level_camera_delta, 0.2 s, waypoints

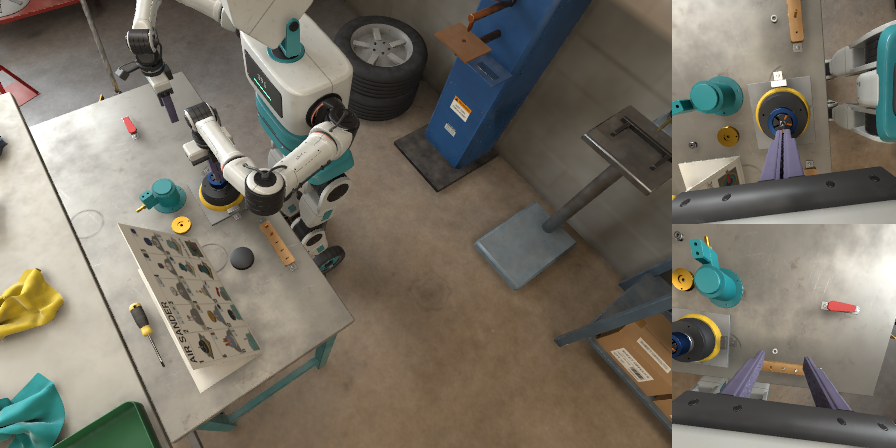R -457 1035 937, 0 100 0, -55 0 83, 70. L -277 1069 718, 0 100 0, 82 0 58, 2. Base. Camera 1203, 7 88 46, 100 -8 0

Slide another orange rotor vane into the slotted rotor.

R500500500 L500505500500500500498 B500500500
